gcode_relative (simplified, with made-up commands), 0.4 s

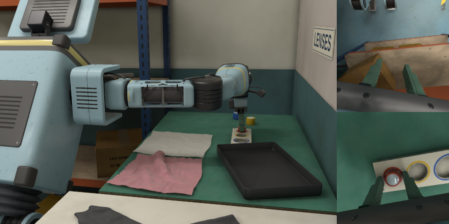R 435 -672 838, 1 -9 -100, -99 -11 0, 40. L 375 117 931, -1 0 -100, 27 96 0, 45. Base. Camera -926 -759 1245, 93 27 -25, 27 -96 -2

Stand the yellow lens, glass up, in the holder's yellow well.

T1 G91 G1 X32.0 Y-4.4 Z43.8 A-3.3 B-0.2 C3.9 S64.3
